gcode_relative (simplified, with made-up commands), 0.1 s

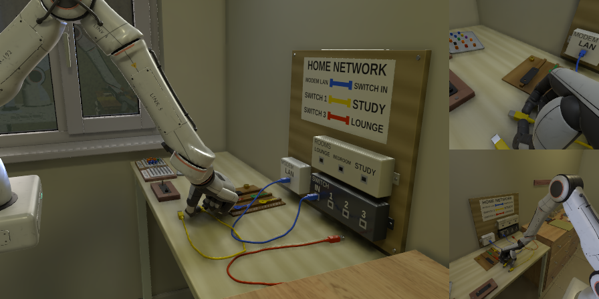R 600 39 4, -16 43 -89, 94 33 -1, 0, tips 24 50 154, 26 81 156, 9 62 91, -14 59 81, -31 59 74. Base. Camera 261 -917 462, 38 89 -26, 92 -40 0

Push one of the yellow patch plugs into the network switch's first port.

G91 G1 X3.5 Y-4.3 Z9.9 A-0.2 B0.3 C-2.0 S0.0
M100 (thumb) -0.3 -2.8 2.1
M100 (index) -0.7 3.1 2.2
M100 (ring) 0.1 0.9 -1.2
